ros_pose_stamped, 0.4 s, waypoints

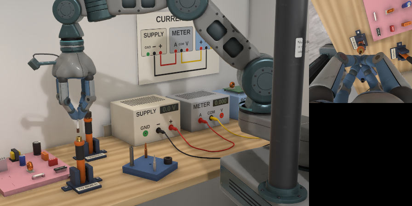R 381 487 203, -1 0 -100, 73 -69 0, 0, tips 0 -9 157, 9 0 157, 0 9 158, -9 0 157. Base. Camera -682 594 477, 93 -28 -23, -29 -96 -2
pose: {position: {x: 0.3808, y: 0.4875, z: 0.2029}, orientation: {x: 0.918, y: 0.396, z: -0.004, w: 0.000}}
gripper: {position: 0.0000}
thumb: {thumb_x: 0.0000, thumb_y: -0.0086, thumb_z: 0.1566}
index: {index_x: 0.0091, index_y: 0.0000, index_z: 0.1571}
middle: {middle_x: 0.0000, middle_y: 0.0093, middle_z: 0.1577}
ring: {ring_x: -0.0089, ring_y: 0.0000, ring_z: 0.1570}
base: {forward: 0.0000, left: 0.0000, turn_left: 0.000}

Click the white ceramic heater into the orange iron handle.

pose: {position: {x: 0.3813, y: 0.4876, z: 0.2008}, orientation: {x: 0.919, y: 0.395, z: 0.003, w: 0.007}}
thumb: {thumb_x: 0.0000, thumb_y: 0.0038, thumb_z: 0.1495}
index: {index_x: -0.0101, index_y: 0.0000, index_z: 0.1451}
middle: {middle_x: -0.0010, middle_y: -0.0127, middle_z: 0.1436}
ring: {ring_x: 0.0114, ring_y: 0.0000, ring_z: 0.1438}
base: {forward: 0.0008, left: 0.0000, turn_left: 0.000}
